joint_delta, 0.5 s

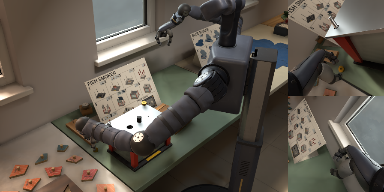R joints 86 92 -69 123 86 -71 23, 439 -381 333, 0 -1 -100, 99 17 0, 32, tips 15 23 125, 24 70 125, 6 70 125, -10 40 66, -22 39 60. L joints 49 45 -55 70 95 -62 -61, 583 267 45, 0 0 -100, -36 93 0, 38, tips 15 -20 124, 24 -73 125, 7 -74 125, -10 -40 66, -22 -39 60. Torso joints 758. Base. Camera -74 1307 1062, 30 -79 -53, -94 -35 -1

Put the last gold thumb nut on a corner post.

R500499500500499500500499t500500500i500500500r500500500l500500500 L486481501468498514473495t500498500i500500501m499500500r500500501l501500500 B500500500
